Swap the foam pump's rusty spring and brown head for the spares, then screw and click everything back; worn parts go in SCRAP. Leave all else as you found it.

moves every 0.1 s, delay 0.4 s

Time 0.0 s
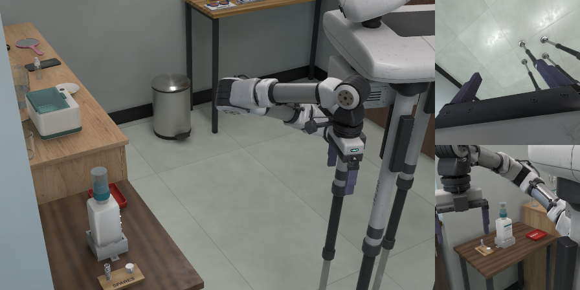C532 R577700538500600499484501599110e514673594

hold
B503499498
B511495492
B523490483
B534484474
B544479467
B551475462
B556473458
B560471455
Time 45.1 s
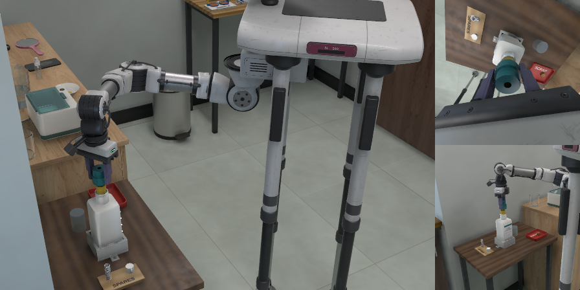C532 R420732587500600500411500546046e436694674

R537546522500513499500
R531555518500514499500
R523560514500515499500
R518562511500516499500
R513564508500516500500
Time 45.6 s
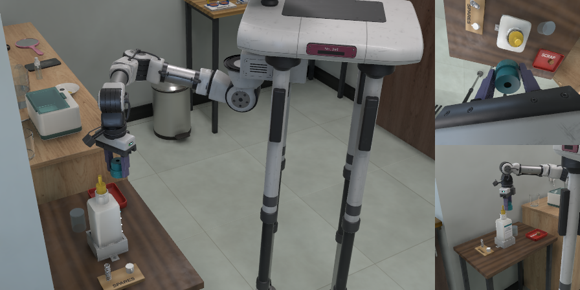C532 R435739596499600500419500559046e437693685

R510565505500515500500
R507565504500514500500
R504563503500512500500
R502554502500509500500
R501543501500506500500e502526498
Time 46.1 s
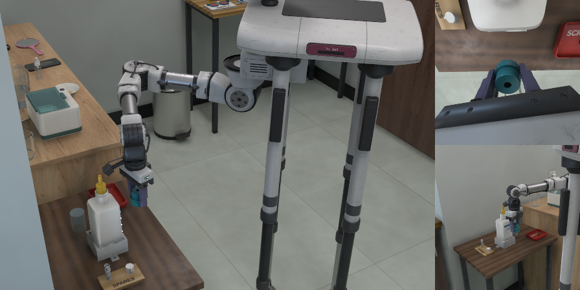C532 R445776601500600500441500580046e436707690

R501527500
R501514500499501501516
R500505500
R499502500500500500500
hold
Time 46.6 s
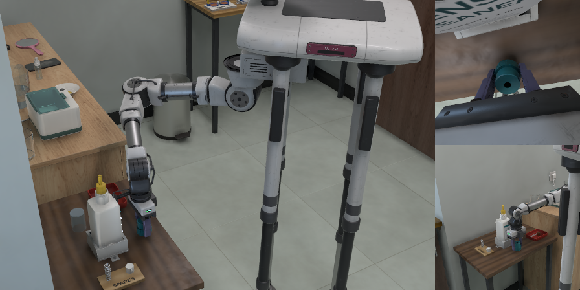C532 R445798602501600500451500587046e436721689

hold
hold
hold
R500500500
hold
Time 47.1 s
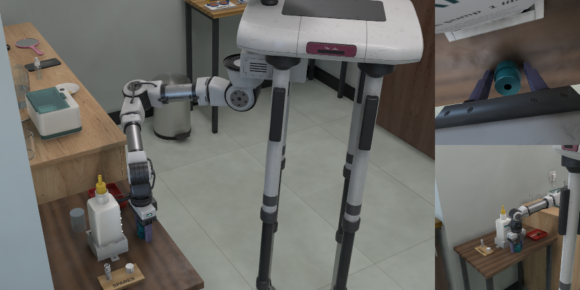C532 R445799602500600500451500587062e436721689

hold
R500492500
R500483500
R500472500
R500465500500500500484
R496453498
R493445496
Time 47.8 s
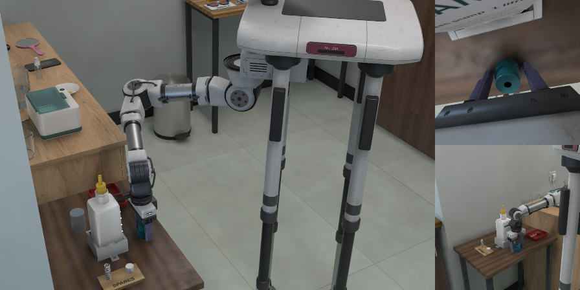C532 R445794602500600500451500587062e436719690

R489441493
R484442491e500475493
R480443488
R477444486
R473446484
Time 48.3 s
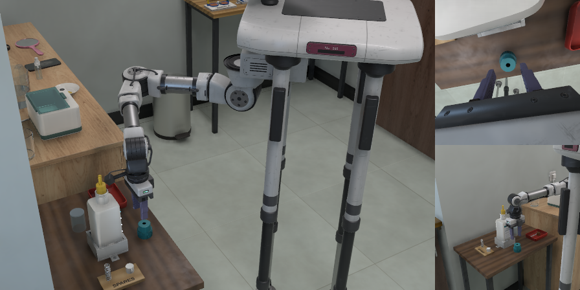C532 R442768600500600500451500587046e436706690

R471449483
R470454482
R470461483
R475476486
R482493490
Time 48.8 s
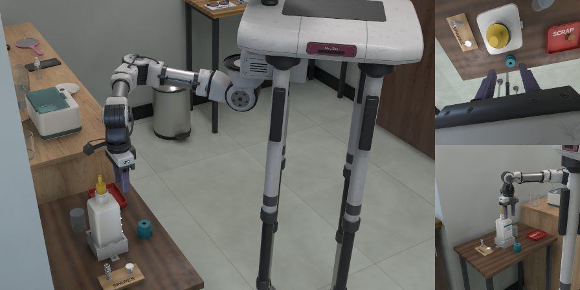C532 R430742593500600500451500587046e436693683

R491512495
R497525499
R500529500
R500526500
R500519500
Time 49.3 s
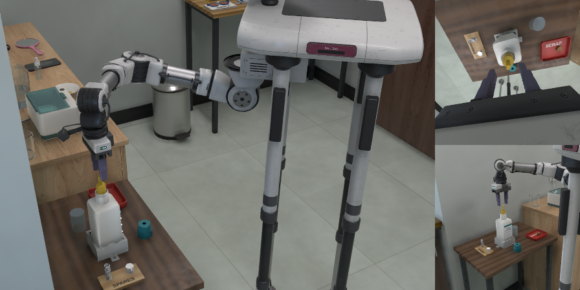C532 R420733587501600500451500587046e437689674

R500512500500500501478
hold
R500502500
hold
hold
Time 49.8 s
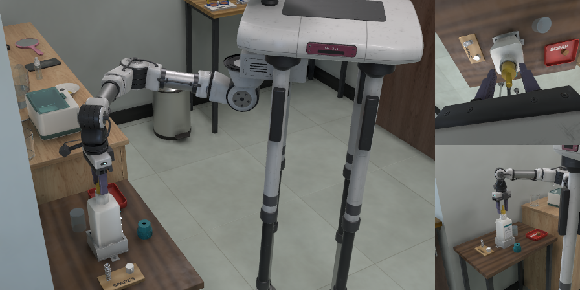C532 R419745587500600500451500587046e436695675

hold
hold
R500500500500500500496
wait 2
R500482500
R502467499
R509469498
R519485495
